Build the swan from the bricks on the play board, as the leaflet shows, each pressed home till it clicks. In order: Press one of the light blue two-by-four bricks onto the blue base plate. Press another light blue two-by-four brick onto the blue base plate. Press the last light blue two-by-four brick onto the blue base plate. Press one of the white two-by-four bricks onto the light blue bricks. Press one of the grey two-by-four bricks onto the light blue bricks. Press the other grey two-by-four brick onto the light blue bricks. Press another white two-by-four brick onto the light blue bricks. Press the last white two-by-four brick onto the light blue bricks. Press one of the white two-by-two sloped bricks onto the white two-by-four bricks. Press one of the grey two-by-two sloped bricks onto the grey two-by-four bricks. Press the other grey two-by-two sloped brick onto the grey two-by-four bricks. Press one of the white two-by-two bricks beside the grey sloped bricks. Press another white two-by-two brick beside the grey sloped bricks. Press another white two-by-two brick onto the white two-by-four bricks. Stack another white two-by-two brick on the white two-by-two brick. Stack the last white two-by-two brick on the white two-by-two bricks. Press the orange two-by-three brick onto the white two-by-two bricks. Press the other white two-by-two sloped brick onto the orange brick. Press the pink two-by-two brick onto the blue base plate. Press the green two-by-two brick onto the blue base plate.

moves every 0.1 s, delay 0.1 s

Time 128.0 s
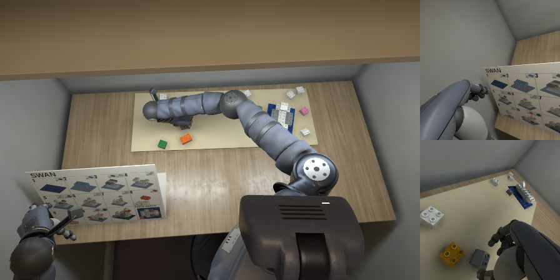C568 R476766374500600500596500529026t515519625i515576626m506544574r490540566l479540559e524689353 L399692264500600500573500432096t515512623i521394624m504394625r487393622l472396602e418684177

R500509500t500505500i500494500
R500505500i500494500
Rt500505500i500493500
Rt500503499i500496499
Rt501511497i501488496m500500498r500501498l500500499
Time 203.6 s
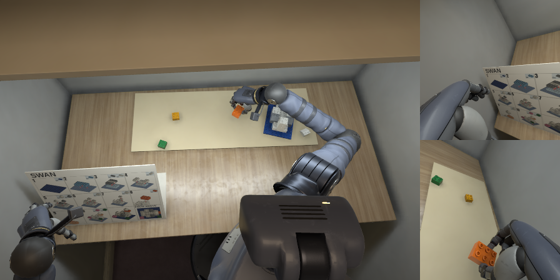C568 R538738376499600501416499554014t515526624i515567625m507545563r490542556l478542551e626715328 L399692264500600500573500432096t515512623i521394624m504394625r487393622l472396602e418683176

R552501492500491499500
R552501491500490499500
R552501490499490499500
R550502491499490500500
R545503493499491500500
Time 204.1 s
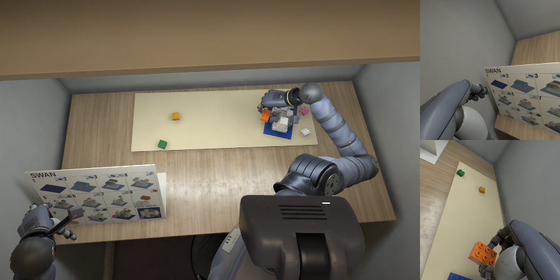C568 R566738371500600500407500537014t515526624i515567625m507545563r490542556l478542551e635716306 L399692264500600500573500432096t515512623i521394624m504394625r487393622l472396602e418683177

R538504495499493499500
R527506498500495499500
R517508499500496499500
R508506500
hold
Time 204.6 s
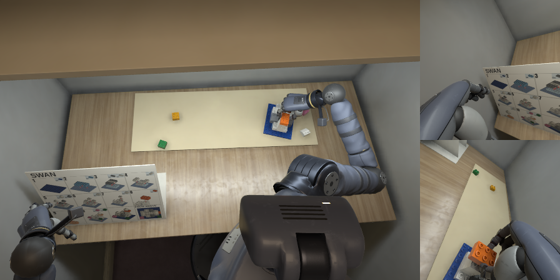C568 R583740368500600501403500525014t515526624i515567625m507545563r490542556l478542551e638715297 L399692264500600500573500432096t515512623i521394624m504394625r487393622l472396602e418683177

hold
hold
R500502500498499501500
R500504500497499501500
R499505500
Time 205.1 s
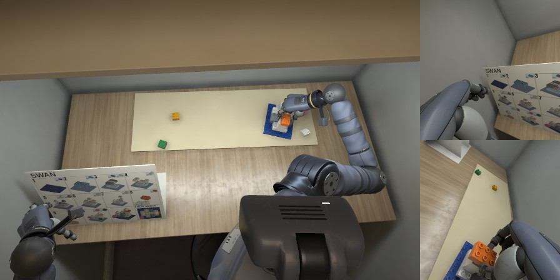C568 R584741368499600498403500524014t515526624i515567625m507545563r490542556l478542551e638715297 L399692264500600500573500432096t515512623i521394624m504394625r487393622l472396602e418683177

R499504500
R500504500
R500503500
R500504500
R500505500
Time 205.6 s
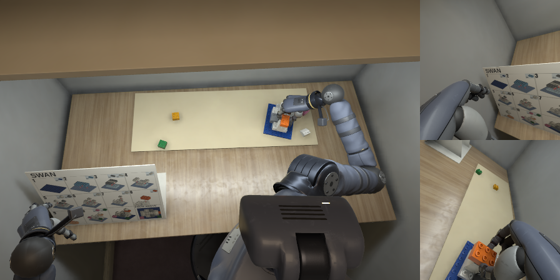C568 R584744368499600498403500524014t515526624i515567625m507545563r490542556l478542551e637716297 L399692264500600500573500432096t515512623i521394624m504394625r487393622l472396602e418683177

R501507500
R501509500
R501508501499500500500
L500500501
R500506501
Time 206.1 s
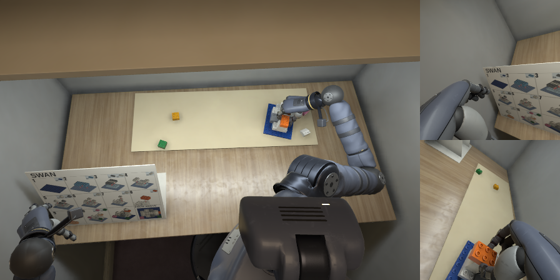C568 R584745368499600498403499524014t515527624i515567625m507545563r490542556l478542551e637716297 L399692263500600500573500432096t515512623i521394624m504394625r487393622l472396602e418683177

hold
R501505500
R500502500
R499500500500500500500t501515496i503485496
R500499500t500505499i501495499
Rt500499500i500501500
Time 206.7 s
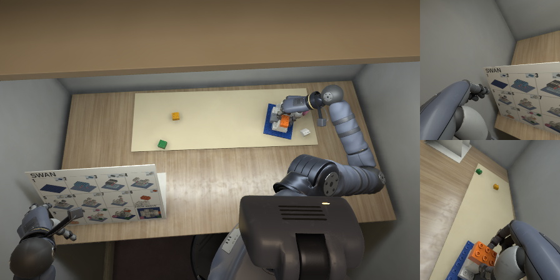C568 R584744368499600498403500524015t515526624i515567625m507545563r490542556l478542551e637716297 L399692264500600500573500432096t515512623i521394624m504394625r487393622l472396602e418683176

Rt500498500i500502500 L500500500
Rt500497500i500503500
Rt500496500i500504500
Rt500496500i500504500m500499505r500500503l501498503
Ri500503500m500498507r500499504l501497504
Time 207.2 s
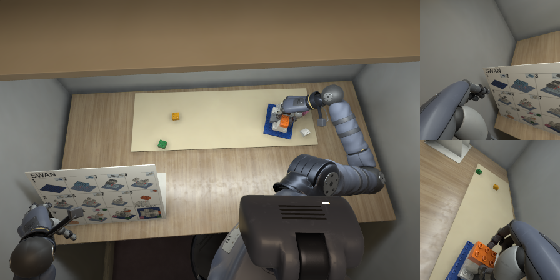C568 R584744368499600498403499524021t515522624i515571625m507545563r490542556l478542551e637716297 L399692264500600500573500432096t515512623i521394624m504394625r487393622l472396602e418683176

Rm500498507r500498507l500499503
Ri500501500m500500506r500500504l500500502
Rr500500504l500500502
Rm499501503
R500498500r500500502l500500502
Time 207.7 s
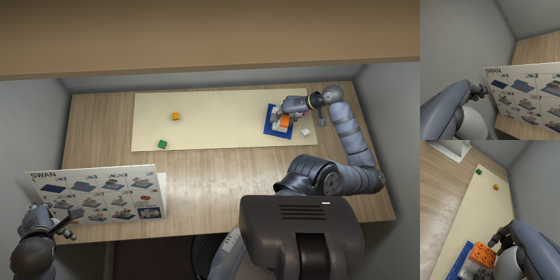C568 R584744368499600498403499524024t515519624i515574625m507543573r490541563l478540556e637716297 L399692264500600500573500432096t515512623i521394624m504394625r487393622l472396602e418683176

R500490500m500500501r500500502
R500481500l501500502
R501475499500503500500r500499501
R504474499500507500500t500496500i500503500
R511483499500516500500l500499501
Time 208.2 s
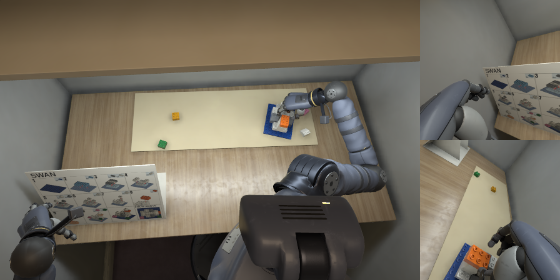C568 R584737368499600498403499526025t515519624i515575625m506543574r490541566l478540558e638715298 L399692264500600500573500432096t515512623i521394624m504394625r487393622l472396602e418683176

R517495498500524500500
R520501498500528500500
R520501498500529500500
R519502498500529499500l501500500
R519504498500529499500
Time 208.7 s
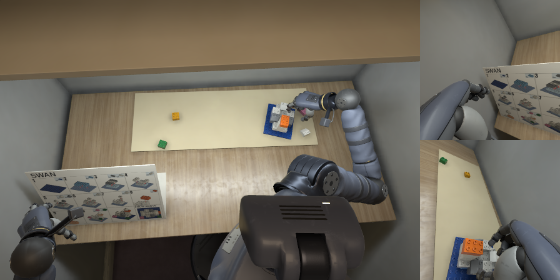C568 R592733367498600499423499564030t515516624i515577625m506543574r490540566l478539559e637717287 L399692264500600500573500432096t515512623i521394624m504394625r487393622l472396602e418683176

R519505498500529499500
R518507498500529500500
R517508498500529500500
R516510498500528499500
R516511498500528499500
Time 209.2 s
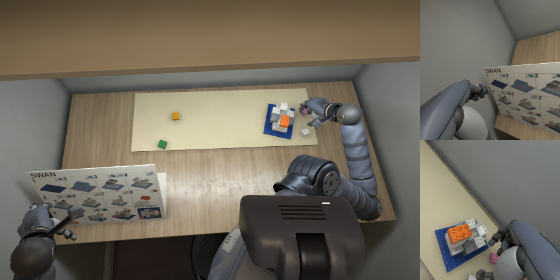C568 R603736366498600499468500595030t515515624i515577625m506543574r490540566l479539559e632722275 L399692264500600500573500432096t515512623i521394624m504394625r487393622l472396602e418683176

R514513499500529499500
R512515499500529499500
R511515499500529499500
R510516499500529499500
R509518499500529500500
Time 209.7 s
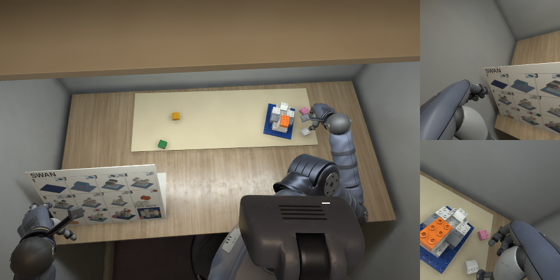C568 R610744365499600500522500598030t515515624i515577625m506543574r490540566l479539559e623730271 L399692264500600500573500432096t515512623i521394624m504394625r487393622l472396602e418683176

R507519499500529500500
R505519500499529499500e484513509
R504519500499529499500e500502511
R503518500499528499500e504500513
R503517500500525499500e494506514
